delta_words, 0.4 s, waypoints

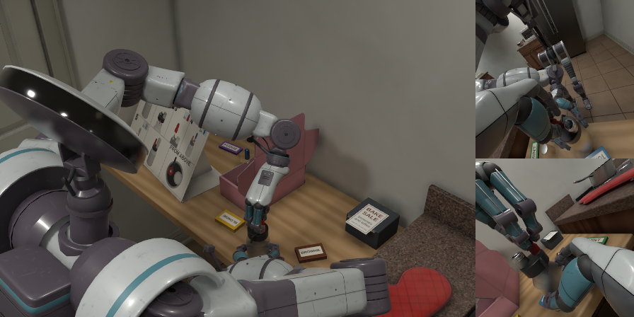R 18 1230 1181, 10 38 92, 99 0 -11, 59, tips 22 16 153, 29 96 154, 6 96 154. L 24 1109 1176, 0 100 1, 42 -1 91, 19, tips 22 -39 154, 34 -77 155, 9 -78 155. Base. Camera 1299, -2 60 80, 100 3 0

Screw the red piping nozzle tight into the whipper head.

R right 0 tipaway 0 close 15t504535493i499478496m500489498 L right 3 away 1 cw 1 close 10t500498499i500510499m500504499 B500500500
